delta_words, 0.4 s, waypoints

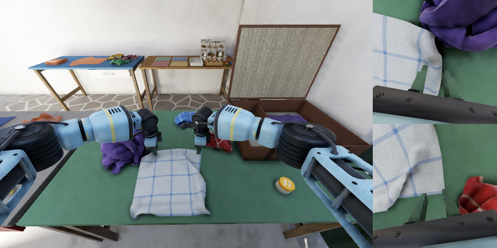R 64 525 401, -1 100 -1, 8 1 100, 33. L -161 529 396, 0 100 -1, -10 1 99, 32. Base. Head 0 41. Camera 1376, 0 66 75, 100 0 0

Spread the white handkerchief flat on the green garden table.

R down 33 away 1 tipaway 0 L right 2 down 33 away 1 tipaway 0 E500500
